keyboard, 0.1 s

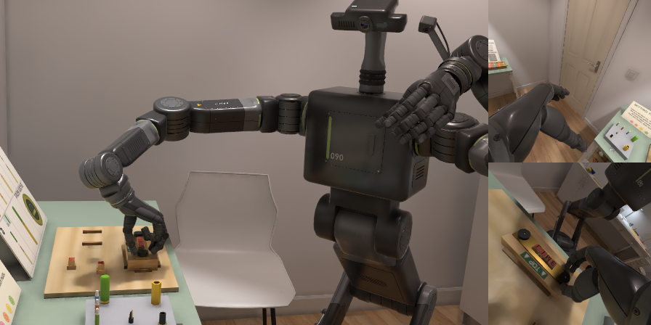R -203 478 1226, 1 100 -1, 88 -1 48, 29, tips 14 25 124, 24 69 125, 6 69 125, -10 40 66, -22 39 59. L 243 109 906, -73 68 1, 10 10 99, 96, tips 15 12 123, 21 -106 124, 4 -106 125, -13 -107 122, -28 -104 102. Camera 1320, 1 21 98, 100 -7 0

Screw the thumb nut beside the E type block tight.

R> q3 x2 thumb 0 1 0 index 0 -1 0 middle 0 -3 0
